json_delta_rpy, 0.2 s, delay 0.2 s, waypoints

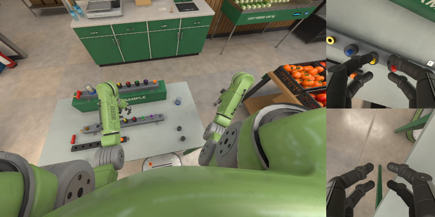R 403 -477 971, 0 0 -100, -42 91 0, 22, tips 18 -19 146, 18 19 147, -18 19 146, -18 -19 146. L 463 195 974, 0 0 -100, 35 -94 0, 27, tips 18 22 147, 18 -22 147, -18 -22 147, -18 22 146. Base. Head -10 62. Camera 97 -13 1647, 46 -8 -88, -18 -98 0

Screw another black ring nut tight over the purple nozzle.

{"right": {"position": {"x": 2.7, "y": 1.8, "z": -0.4}, "rotation": {"roll": -0.2, "pitch": 0.1, "yaw": -0.5}, "thumb": {"thumb_x": 0.0, "thumb_y": -0.1, "thumb_z": 0.0}, "index": {"index_x": 0.0, "index_y": -0.5, "index_z": 0.0}, "middle": {"middle_x": 0.0, "middle_y": -0.6, "middle_z": -0.3}, "ring": {"ring_x": 0.0, "ring_y": 1.3, "ring_z": -0.6}}, "left": {"position": {"x": 2.4, "y": 1.8, "z": -2.0}, "rotation": {"roll": -0.3, "pitch": -0.1, "yaw": -0.8}, "thumb": {"thumb_x": -0.1, "thumb_y": -0.1, "thumb_z": 0.0}, "index": {"index_x": 0.0, "index_y": 0.1, "index_z": 0.1}, "middle": {"middle_x": 0.0, "middle_y": -0.9, "middle_z": -0.1}, "ring": {"ring_x": 0.0, "ring_y": -0.1, "ring_z": 0.0}}, "base": {"forward": -25.5, "left": -10.3, "turn_left": 0.0}, "head": {"pan": -0.1, "tilt": -0.1}}
